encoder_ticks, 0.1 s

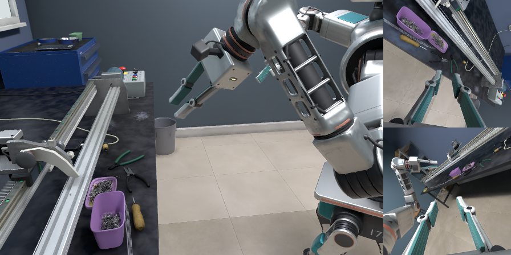R joints 123 26 -109 124 -27 -11 -17, 455 158 213, 4 98 -21, 82 -15 -55, 46. L joints 11 67 60 108 -146 127 15, 494 674 251, 69 -1 -73, 64 -48 61, 27. Torso joints 158. Camera 149 1218 468, 46 -80 -39, -87 -50 -2
3445,2341,807,3464,1742,1918,1860,46,2175,2812,2727,3279,385,3488,2217,27,158

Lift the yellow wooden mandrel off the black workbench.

3310,2243,841,3397,1814,1780,1933,46,2140,2831,2684,3193,363,3469,2432,27,158
